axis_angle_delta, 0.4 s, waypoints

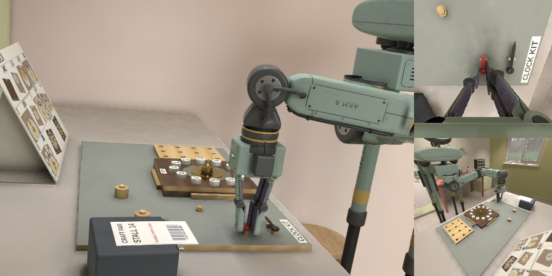R 597 287 36, 0 -1 -100, -100 1 0, 13. Base. Camera 890 1080 383, -24 -94 -24, -97 22 11

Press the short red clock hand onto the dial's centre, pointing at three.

position: 0.0 -0.1 0.6; gripper: 0.0
